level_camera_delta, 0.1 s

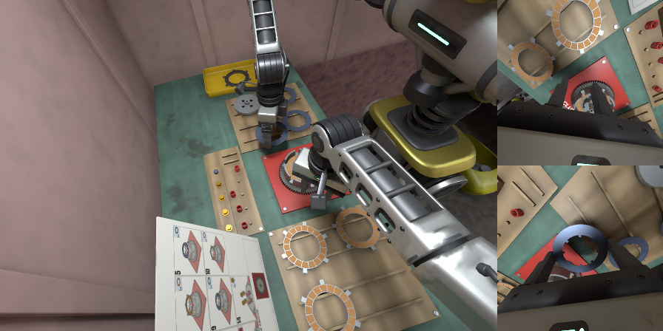R 18 526 464, 0 100 0, 21 0 98, 97. L 111 498 237, 0 100 1, -84 -1 54, 42. Base. Camera 599, -8 84 54, 100 9 0

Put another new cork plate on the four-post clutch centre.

R530477459500504499483 L502508448500502499500 B500500500
